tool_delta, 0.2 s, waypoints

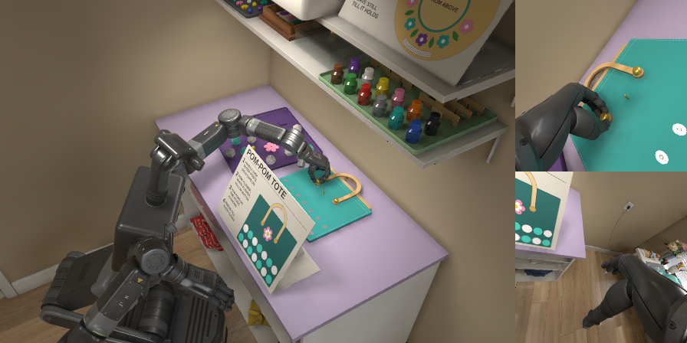R -156 1016 620, 0 100 0, 100 0 -6, 96, tips 15 -12 123, 21 106 124, 4 106 125, -13 107 122, -28 104 102. L 208 1224 1262, 0 100 0, -100 0 -6, 9, tips 16 -34 124, 24 -58 125, 7 -58 125, -10 -40 61, -21 -39 56. Base. Camera 2060, -2 68 73, 100 3 0

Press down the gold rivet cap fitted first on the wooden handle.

R500500500 L500500500500500500491t501486495i499507498m500507497r500500498l500500498 B500500500
